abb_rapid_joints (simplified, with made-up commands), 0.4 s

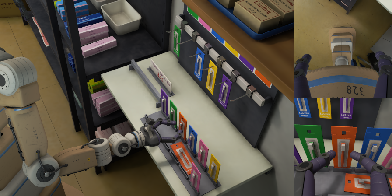R joints -26 17 32 95 6 -4 119, 333 -660 96, 80 -57 -18, -58 -81 0, 28, tips 0 -23 146, 0 22 146. L joints 161 -15 -120 82 -35 73 -63, 283 -26 437, 0 0 -100, 0 -100 0, 126, tips 0 75 146, 0 -74 147. Torso joints 606. Base. Camera -442 -917 1124, 61 30 -73, 45 -89 1
T_ROB_R: MoveAbsJ [-25.7,17.3,31.6,94.9,5.6,-3.9,118.6], v10, fine, tool0;
T_ROB_R: g_MoveTo 28.3;
T_ROB_R: Set_thumb [0.0,-22.7,146.0];
T_ROB_R: Set_index [0.0,22.2,146.4];
T_ROB_L: MoveAbsJ [160.6,-14.8,-120.0,81.8,-35.2,72.8,-63.3], v10, fine, tool0;
T_ROB_L: g_MoveTo 126.1;
T_ROB_L: Set_thumb [0.0,74.6,146.0];
T_ROB_L: Set_index [0.0,-74.1,146.5];
Set_torso [606.3];
Set_base [0.0,0.0,0.0];

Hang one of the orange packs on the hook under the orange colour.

T_ROB_R: MoveAbsJ [-23.8,18.5,31.4,92.7,5.2,-3.9,118.6], v30, fine, tool0;
T_ROB_R: g_MoveTo 28.0;
T_ROB_R: Set_thumb [0.0,-22.0,146.0];
T_ROB_R: Set_index [0.0,22.3,146.4];
T_ROB_L: MoveAbsJ [160.7,-14.7,-119.9,81.9,-35.2,72.8,-63.3], v10, fine, tool0;
